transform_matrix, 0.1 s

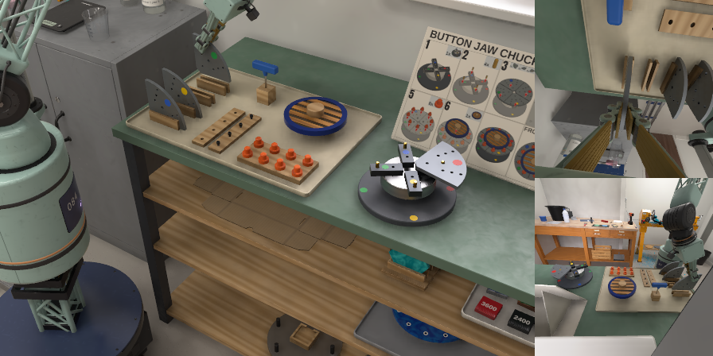R 461 405 155, -48 30 -82, -52 -85 0, 9. Base. Camera 778 -1314 1025, -7 78 -62, 100 6 -4
matrix: 0.701 -0.525 -0.482 0.461 -0.433 -0.851 0.296 0.405 -0.566 0.001 -0.825 0.155; gripper: 0.009
base: 0.000 0.000 0.000

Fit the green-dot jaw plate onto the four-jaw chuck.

matrix: 0.649 -0.576 -0.497 0.468 -0.468 -0.818 0.336 0.396 -0.600 0.014 -0.800 0.178; gripper: 0.000
